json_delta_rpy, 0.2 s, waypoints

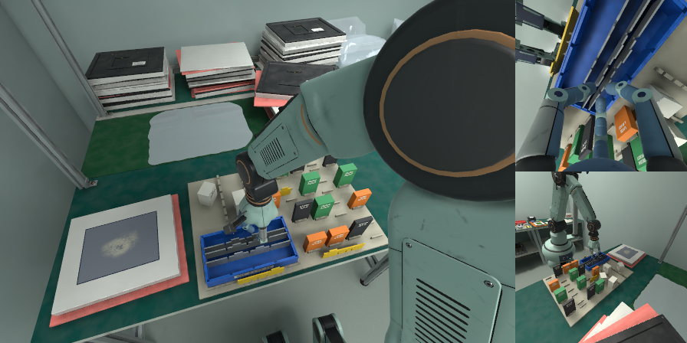R 337 112 853, -4 3 -100, 100 0 -4, 17, tips 0 -17 146, 14 8 146, -15 8 147. Base. Camera 52 190 1437, 63 -17 -75, -26 -97 0

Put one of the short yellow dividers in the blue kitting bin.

{"arm": {"position": {"x": 15.3, "y": -12.2, "z": 17.0}, "rotation": {"roll": 0.0, "pitch": 0.1, "yaw": 0.0}, "grip": 0.14, "thumb": {"thumb_x": 0.0, "thumb_y": -0.9, "thumb_z": 0.0}, "index": {"index_x": 1.2, "index_y": 0.4, "index_z": 0.1}, "middle": {"middle_x": -1.3, "middle_y": 0.5, "middle_z": 0.1}}, "base": {"forward": -0.1, "left": -0.3, "turn_left": 0.0}}
